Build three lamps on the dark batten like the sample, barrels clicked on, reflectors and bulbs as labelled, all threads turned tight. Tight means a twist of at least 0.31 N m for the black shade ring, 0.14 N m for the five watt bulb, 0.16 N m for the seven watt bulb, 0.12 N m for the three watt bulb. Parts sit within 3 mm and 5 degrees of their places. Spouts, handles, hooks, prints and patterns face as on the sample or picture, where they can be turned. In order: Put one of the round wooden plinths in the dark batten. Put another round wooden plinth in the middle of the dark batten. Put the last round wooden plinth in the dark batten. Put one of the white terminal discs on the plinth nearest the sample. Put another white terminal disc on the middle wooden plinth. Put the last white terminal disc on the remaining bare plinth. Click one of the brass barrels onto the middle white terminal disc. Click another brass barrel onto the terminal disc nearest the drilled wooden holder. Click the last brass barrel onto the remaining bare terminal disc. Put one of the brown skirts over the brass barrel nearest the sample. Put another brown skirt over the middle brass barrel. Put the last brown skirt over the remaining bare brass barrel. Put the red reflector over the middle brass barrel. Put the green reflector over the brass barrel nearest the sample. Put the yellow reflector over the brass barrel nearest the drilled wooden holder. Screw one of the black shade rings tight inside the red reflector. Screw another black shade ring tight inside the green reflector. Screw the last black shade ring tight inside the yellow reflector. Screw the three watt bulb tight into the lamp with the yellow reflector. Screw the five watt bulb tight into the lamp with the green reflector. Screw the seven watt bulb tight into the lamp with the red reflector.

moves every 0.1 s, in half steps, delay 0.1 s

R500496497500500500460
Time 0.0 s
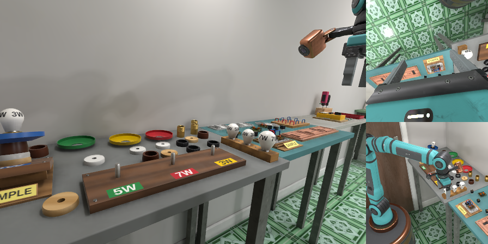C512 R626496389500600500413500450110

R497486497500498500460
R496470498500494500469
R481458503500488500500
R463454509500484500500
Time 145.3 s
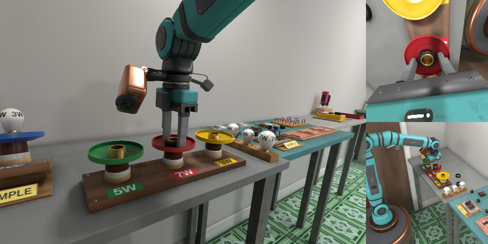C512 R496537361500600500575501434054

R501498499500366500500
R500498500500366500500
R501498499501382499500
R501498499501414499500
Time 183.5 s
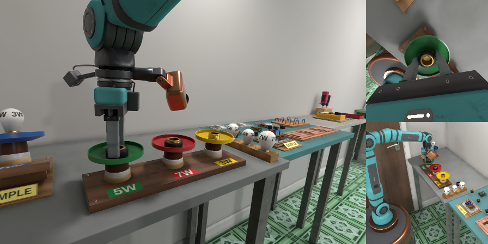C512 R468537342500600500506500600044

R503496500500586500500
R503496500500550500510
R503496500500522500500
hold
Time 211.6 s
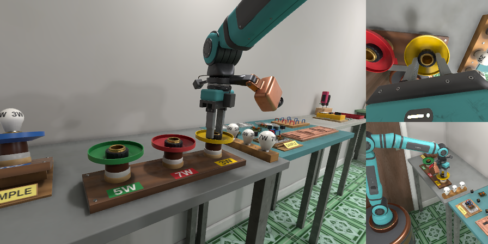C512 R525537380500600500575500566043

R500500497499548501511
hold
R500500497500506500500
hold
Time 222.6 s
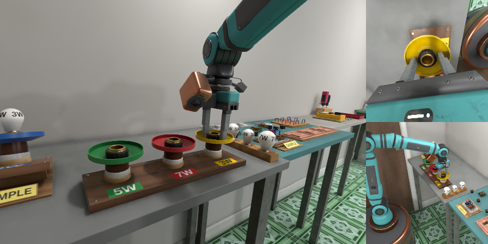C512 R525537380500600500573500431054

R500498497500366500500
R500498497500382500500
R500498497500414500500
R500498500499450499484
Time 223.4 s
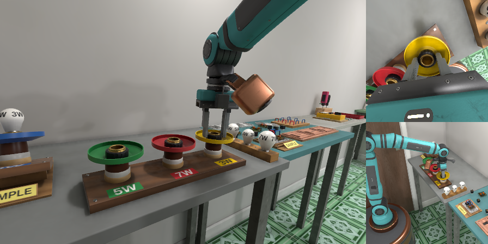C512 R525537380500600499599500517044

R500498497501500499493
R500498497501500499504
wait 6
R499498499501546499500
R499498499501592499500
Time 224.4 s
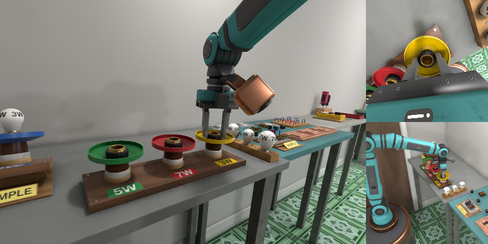C512 R525537380500600500599500513044

R499498499501628499500
R499498499500634497500
R499498499499636499500
R499498499499636499500
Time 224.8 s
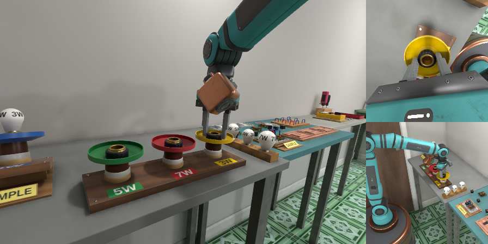C512 R525537380500600500579500439044

R499498499500636500500
R499498499500634500500
R499498499500634500500
R499498499500634500500
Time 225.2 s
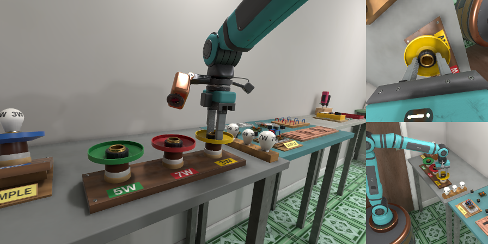C512 R525537380500600500510500400044

R499498499500636500500
R499498499500636500500
R499498499500636500500
R499498499500636500500
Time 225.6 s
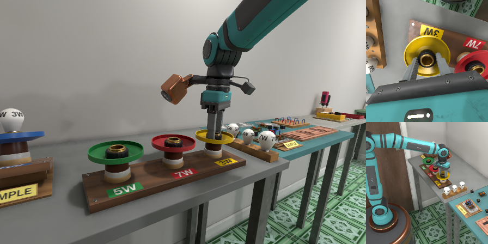C512 R525537380500600500434500425044

R499498499500636500500
R500498500500636500500
R500498500500634500500
R500498500500634500500
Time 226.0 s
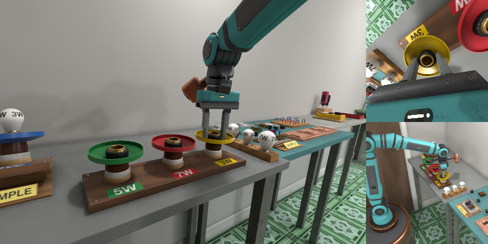C512 R525537380500600499400500497044

R500498500501634499500
R500498500501636499500
R500496500501636499500
R500496500501636499500
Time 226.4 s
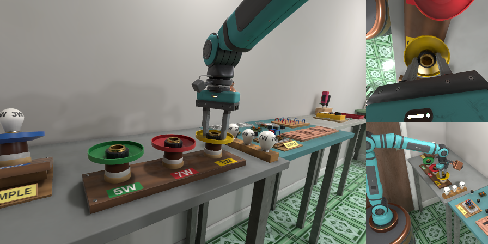C512 R525538380500600499429500571044

R500496500500636497500
R500496500500636497500
R500496500500636497500
R500496500499634499500
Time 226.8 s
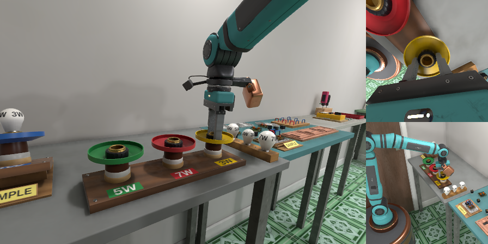C512 R525538380500600500503500600044

R500496500500634500500
R500496500500634500500
R500496500500620500500
R500496497500590500500
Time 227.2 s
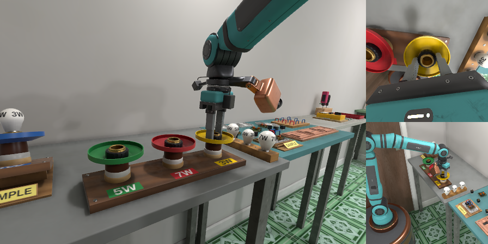C512 R525538380500600500574500568044

R500496497500554500510
hold
hold
R500498500
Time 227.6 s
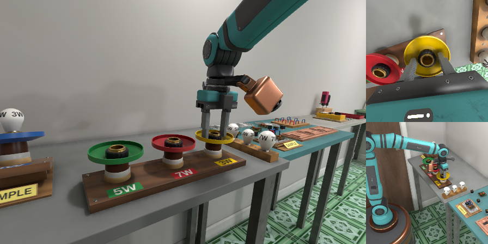C512 R525537380500600500588500548054

hold
hold
hold
R500498497500456500500
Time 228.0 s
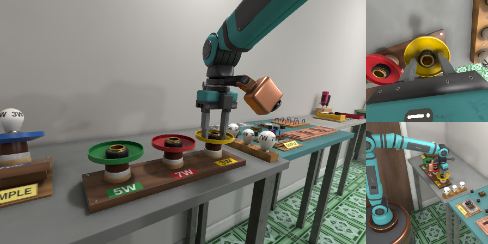C512 R525537380500600500587500548054

R500498497500410500500
R501498499500374500500
R501498499500366500500
R501498499500366500500
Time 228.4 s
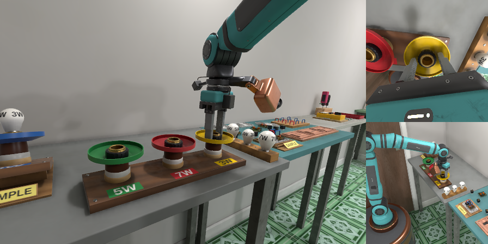C512 R525538380500600499542501591054

R499498499500366500500
R499496499501368501500
R499496499501368501500
R500496497501366501500
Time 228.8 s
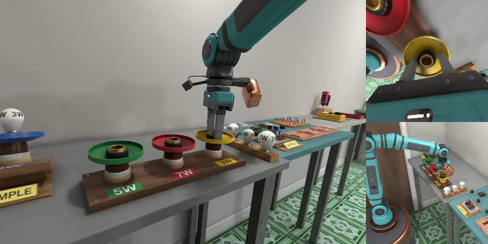C512 R524537380500600499463501593054

R501498499500366500500
R501498499500366500500
R501498499501368501500
R500498497501368501500
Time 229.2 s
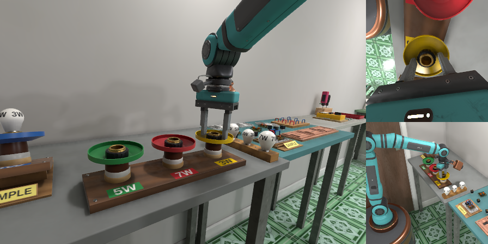C512 R525537380501600499407501537054

R500498497500368503500
R499498499500366500500
R500498500499366501500
R500498497500366500500
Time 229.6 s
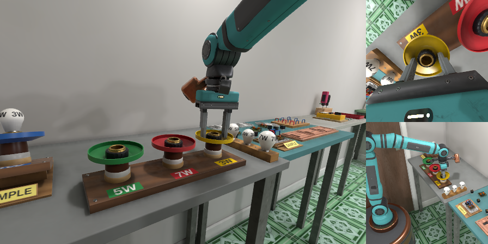C512 R524538380501600500410501457054

R500498497499368501500
R500498497500368503500
R501496499499366501500
R501496499499366501500
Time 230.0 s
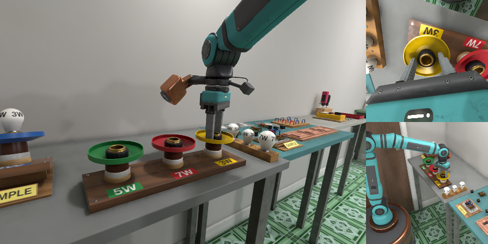C512 R524538380500600500469500405054

R501498499500366500500
R500498497499368501500
R500498497500368500500
R500498497500368500500
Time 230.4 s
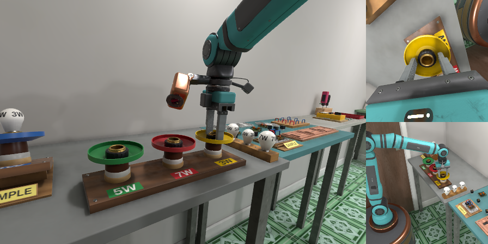C512 R525537380500600500548500412054

R500498500500366500500
R500498500499366499500
R500498500499366499500
R501498499500382500500
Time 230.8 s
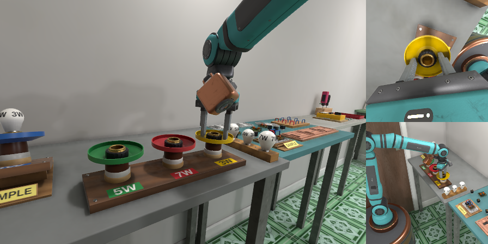C512 R525538380500600500597500475054

R500498497500414500500
R500496497500450500482
hold
R501498499
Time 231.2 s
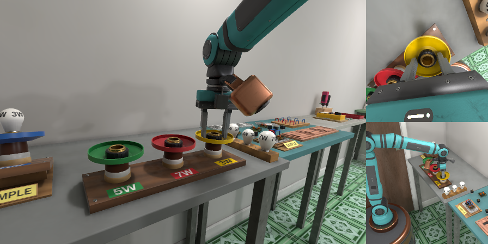C512 R525538380500600500599500516044

R499498499500500500500
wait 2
R499498499500546500500
R499498499500592500500
R499498499500628500500
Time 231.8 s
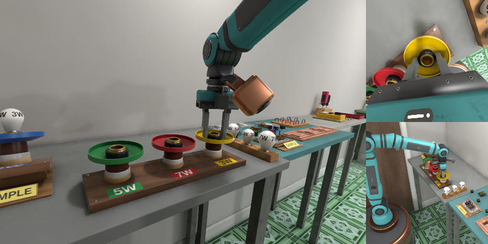C512 R525538380500600500599500511044

R499498499500636500500
R499498499500638500500
R499498499500638500500
R499498499500638500500
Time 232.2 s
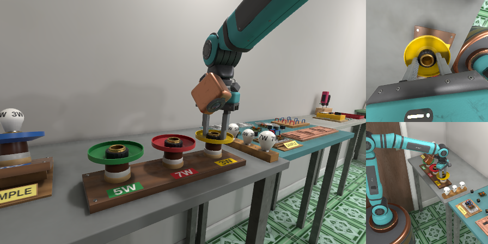C512 R525538380500600500571500429044

R499498499500638500500
R499498499499638499500
R499498499499638499500
R499498499500638500500
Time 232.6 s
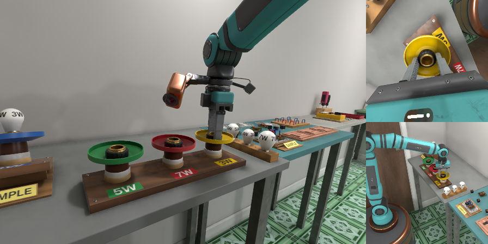C512 R525538380500600500495500400044

R499498499500638500500
R499498499500638500500
R499498499500638500500
R500498500500638500500
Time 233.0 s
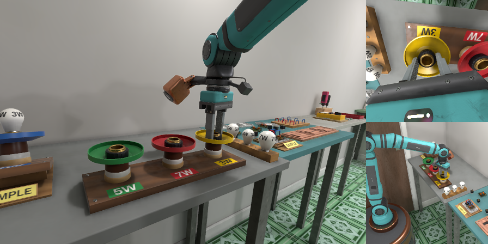C512 R525538380500600499423500436044

R500498500501638499500
R500498500501636499500
R500498500501636499500
R500498500501638499500
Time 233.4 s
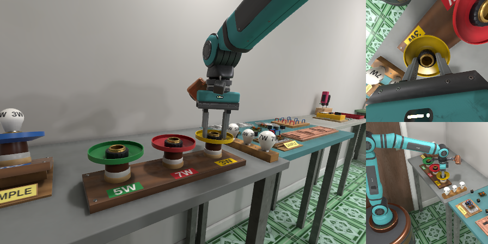C512 R525538380500600499400500503044

R500498500501638499500
R500498500501638499500
R500498500500638497500
R500498500500638497500
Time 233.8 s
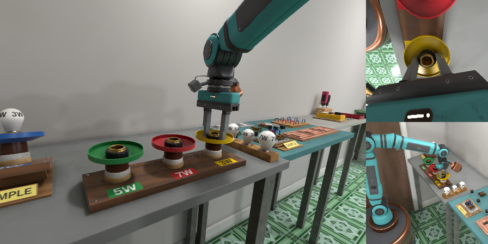C512 R525538380499600500443500582044

R500498500500638497500
R499498499500636497500
R499498499499624499500
R499498499499606499500
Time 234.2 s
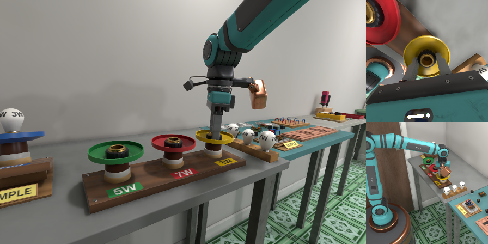C512 R525538380500600500522500597044

R500498500500584500500
R500498500500570500500
R501496499500558500500
R501496499500546500500
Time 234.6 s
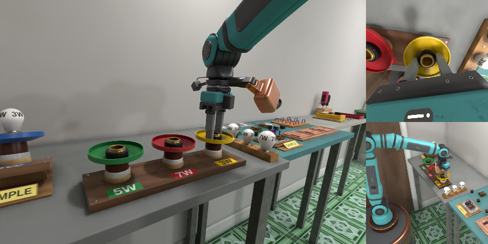C512 R525538380500600500565500576044

R500496497500532500500
hold
hold
hold
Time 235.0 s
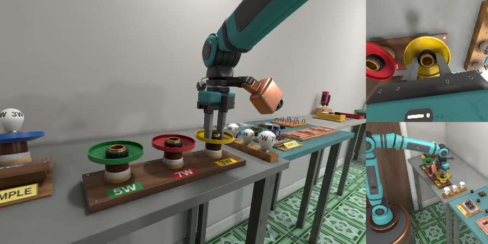C512 R525538380500600500575500566044

R500498497500508500515
hold
hold
hold
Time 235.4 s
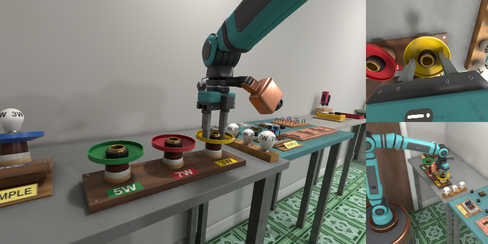C512 R525538380501600500577500564059

R501496499
R501482499
R501464499500498500500
R508440503501488501500
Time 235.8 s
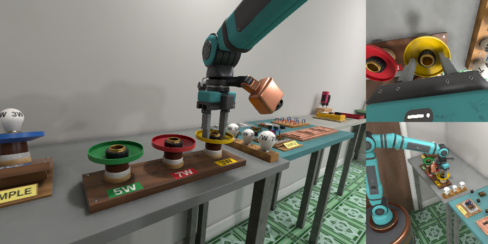C512 R525537380500600499578500563059

R521422511500474500500
R543428526500462500500
R565448541500456500495
R582476555501456501500
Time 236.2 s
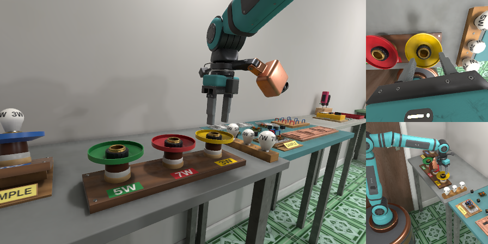C512 R529525383500600500567500575059

R591492558501456501500
R593500558501456499500
R593504558501454499500
R591508558501456499500
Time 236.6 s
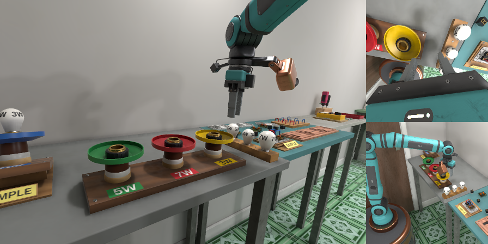C512 R545523393499600500544501590054

R584516554501458499500
R563526540501466499500
R539538522501474499500
R517532506
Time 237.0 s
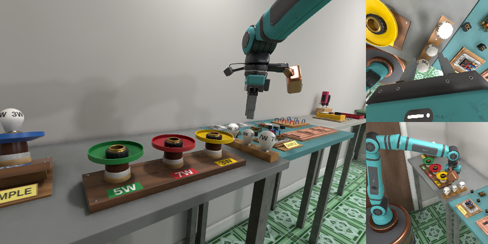C512 R558527402499600500521500598054

R506518500501494499500
hold
R499498499
hold
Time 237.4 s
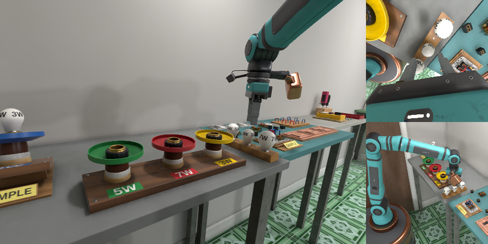C512 R560530403500600500517500599054

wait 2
R496516501500496500500
R493538507500494500500
R493562507500494500500
R496568501
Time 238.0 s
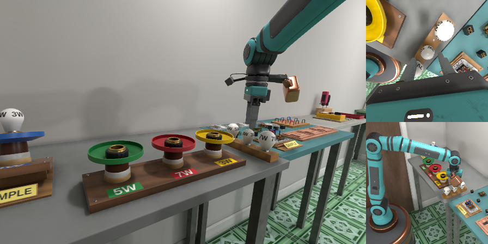C512 R559536404500600500514500599054

R499558499
R500540497
R500522497
hold
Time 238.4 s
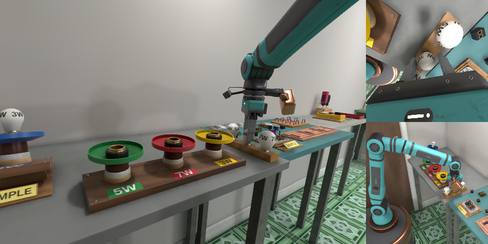C512 R559545404500600500514500599054

hold
R499496499500500500481
hold
hold
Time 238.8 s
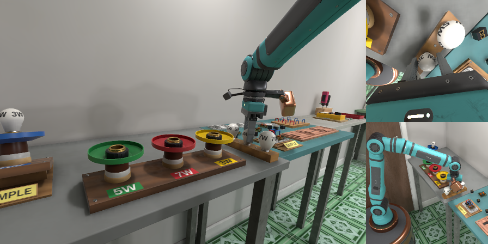C512 R559545404500600500514500599039

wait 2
R500494497500500500495
R500490497
R500474497
R499456499501498499500
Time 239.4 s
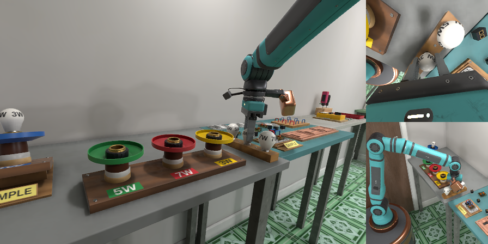C512 R559544404500600500514500599039

R496436496501486499500
R490424492500474500500
R481422485500462500500
R469428477500458500500
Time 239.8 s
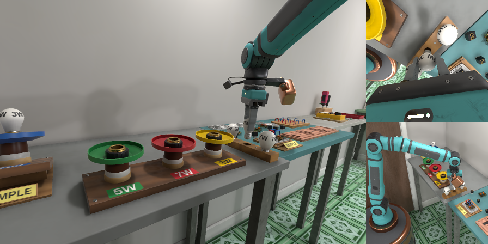C512 R558534403500600500504500600039

R455442465500454500500
R444456459500454500500
R437468454500452500500
R434474451501454501500
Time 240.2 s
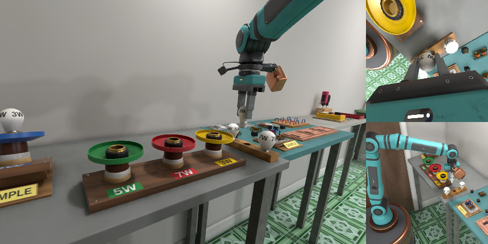C512 R548524397501600500473500596039

R433478450499454501500
R433478450499454501500
R434480451499454501500
R434480451501454501500
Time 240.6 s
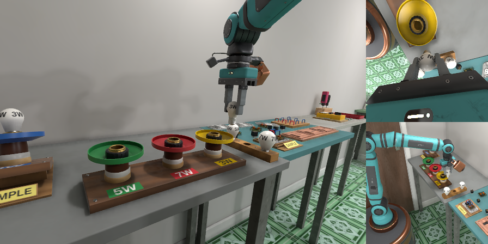C512 R537520389501600500447501585039

R436484450501454501500
R439490453501456501500
R454512464499462501500
R470526479499470501500
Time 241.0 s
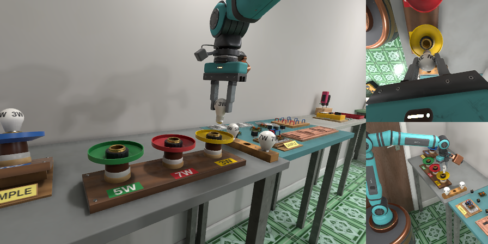C512 R526519381500600500426500567039

R488526489
R496512496
hold
hold
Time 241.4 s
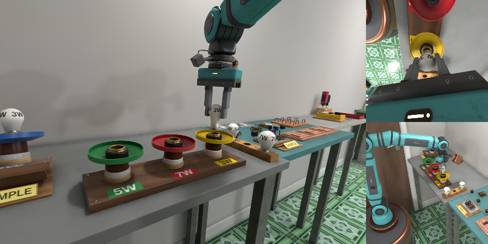C512 R524523380500600500421500561039

hold
R501506499
R501516499501498499500
R501524499
R501524499
